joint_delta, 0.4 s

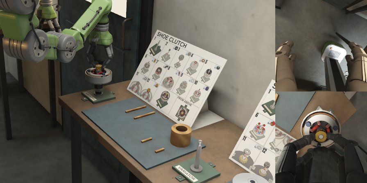R joints -30 14 44 55 119 150 17, 513 57 147, 0 2 -100, -66 75 2, 22, tips 19 -19 147, 18 19 147, -18 6 142, -18 -6 142. L joints 34 -10 75 50 64 -153 140, 442 439 168, 0 0 -100, 34 -94 0, 126, tips 18 74 147, 18 -74 147, -18 -74 147, -18 74 147. Torso joints 793. Base. Camera -272 -1279 762, 54 72 -43, 82 -57 5

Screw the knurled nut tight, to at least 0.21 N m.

R517509436579455546968485t500514495i500480492m500494497r500506497 L500499496504498503498500 T502 B500500500
